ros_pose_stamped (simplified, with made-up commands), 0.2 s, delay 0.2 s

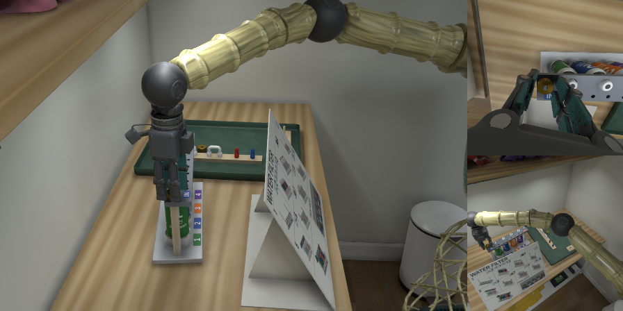R 926 160 999, 0 0 -100, -24 -97 0, 36. Base. Camera 815 1047 1557, -2 -88 -48, -100 2 0
pose: {position: {x: 0.9259, y: 0.1605, z: 0.9994}, orientation: {x: 0.993, y: -0.121, z: 0.000, w: 0.002}}
gripper: {position: 0.0360}
base: {forward: 0.0000, left: 0.0000, turn_left: 0.000}

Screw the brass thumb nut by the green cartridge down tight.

pose: {position: {x: 0.9250, y: 0.1612, z: 0.9992}, orientation: {x: 0.955, y: 0.296, z: -0.002, w: 0.002}}
base: {forward: -0.0002, left: 0.0001, turn_left: 0.000}
